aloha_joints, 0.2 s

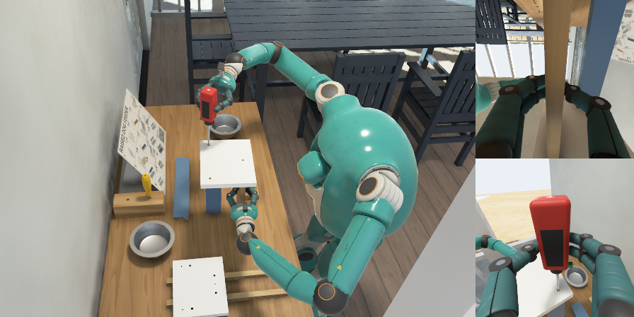R joints 78 82 -43 115 -56 25 -109, 496 -91 517, 45 88 -14, 89 -46 -1, 35, tips 0 -27 145, 12 26 145, -12 26 145. L joints 51 59 -58 107 -14 37 -15, 394 11 232, -5 -100 -2, 100 -5 3, 11, tips 0 14 145, 12 -14 146, -12 -14 146. Torso joints 475. Base. Camera 561 966 1283, -11 -72 -68, -99 12 4
[0.892, 1.028, -1.015, 1.864, -0.252, 0.652, -0.266, 0.09, 0.000, 0.014, 0.145, 0.012, -0.014, 0.146, -0.012, -0.014, 0.146, 1.359, 1.430, -0.745, 2.008, -0.978, 0.433, -1.899, 0.28, 0.000, -0.027, 0.145, 0.012, 0.026, 0.145, -0.012, 0.026, 0.145, 0.475, 0.000, 0.000, 0.000]

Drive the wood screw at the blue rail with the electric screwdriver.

[0.898, 1.035, -1.014, 1.869, -0.255, 0.650, -0.264, 0.00, 0.000, -0.022, 0.122, 0.012, 0.017, 0.128, -0.012, 0.014, 0.132, 1.378, 1.419, -0.741, 1.989, -0.967, 0.479, -1.901, 0.16, 0.000, 0.014, 0.124, 0.012, -0.004, 0.134, -0.012, -0.004, 0.134, 0.474, 0.000, 0.000, 0.000]
